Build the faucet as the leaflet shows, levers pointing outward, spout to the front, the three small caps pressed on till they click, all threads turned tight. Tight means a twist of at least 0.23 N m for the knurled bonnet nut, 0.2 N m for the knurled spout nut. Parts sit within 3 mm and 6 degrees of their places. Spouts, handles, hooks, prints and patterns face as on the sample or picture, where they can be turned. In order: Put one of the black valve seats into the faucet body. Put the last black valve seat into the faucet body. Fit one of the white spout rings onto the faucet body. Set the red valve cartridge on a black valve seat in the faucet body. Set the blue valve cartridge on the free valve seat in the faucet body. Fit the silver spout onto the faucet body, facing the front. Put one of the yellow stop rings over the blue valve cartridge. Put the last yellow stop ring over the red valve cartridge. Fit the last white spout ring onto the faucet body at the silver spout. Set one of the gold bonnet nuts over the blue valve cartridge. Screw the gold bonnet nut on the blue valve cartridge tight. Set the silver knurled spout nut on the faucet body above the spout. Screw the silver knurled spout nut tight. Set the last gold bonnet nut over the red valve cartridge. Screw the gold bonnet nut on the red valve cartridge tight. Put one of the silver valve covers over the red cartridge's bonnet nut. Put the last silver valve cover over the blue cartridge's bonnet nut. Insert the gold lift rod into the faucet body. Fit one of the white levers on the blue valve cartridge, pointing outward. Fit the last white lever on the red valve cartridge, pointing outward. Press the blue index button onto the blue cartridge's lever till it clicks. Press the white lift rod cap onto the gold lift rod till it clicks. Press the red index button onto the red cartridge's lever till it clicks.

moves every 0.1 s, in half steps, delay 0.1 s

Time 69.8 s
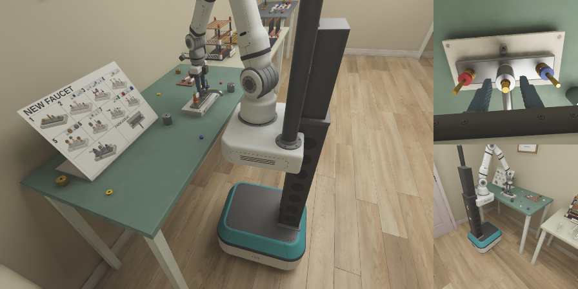C539 R468627516501600500538500592043e508495474

R446458531
R418472546
R402488555498500501500
R398500557
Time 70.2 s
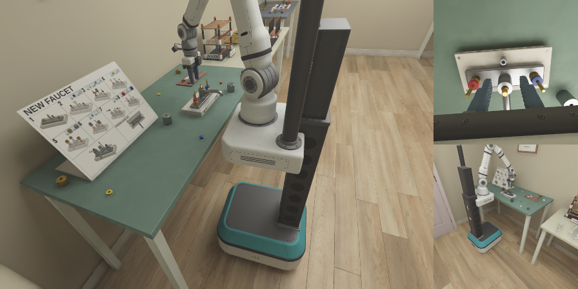C539 R461619520501600500538500592043e506495474

R398508557
R397514558501502502500
R398520557
R400526556
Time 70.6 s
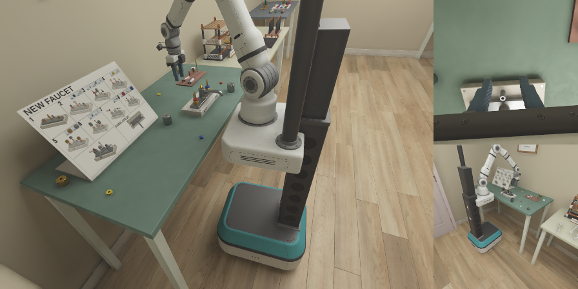C539 R440619532501600499539500592043e492503484

R402532555
R402538555
R408548553
R413556550
